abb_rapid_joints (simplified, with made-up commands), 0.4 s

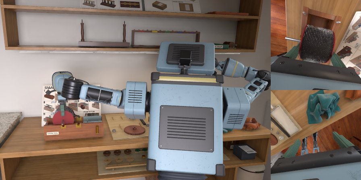R joints 139 49 -84 119 -63 103 -106, 381 -204 280, 0 0 -100, 0 -100 0, 110. L joints 83 118 -65 88 104 -87 -100, 211 724 167, 0 0 -100, 95 30 0, 90. Torso joints 430. Base. Camera -1116 146 654, 97 9 -24, 10 -99 2
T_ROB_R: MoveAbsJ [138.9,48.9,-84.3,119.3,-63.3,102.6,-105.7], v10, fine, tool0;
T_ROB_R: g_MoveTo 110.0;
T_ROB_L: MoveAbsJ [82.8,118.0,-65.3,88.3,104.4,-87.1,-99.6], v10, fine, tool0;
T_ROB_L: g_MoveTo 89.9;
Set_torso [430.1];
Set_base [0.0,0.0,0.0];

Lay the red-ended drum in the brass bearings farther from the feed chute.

T_ROB_R: MoveAbsJ [138.9,49.0,-84.3,119.4,-63.3,102.6,-105.8], v10, fine, tool0;
T_ROB_L: MoveAbsJ [82.9,118.1,-66.6,88.9,104.4,-85.8,-99.5], v30, fine, tool0;
T_ROB_L: g_MoveTo 79.9;
Set_base [0.0,-0.1,0.0];
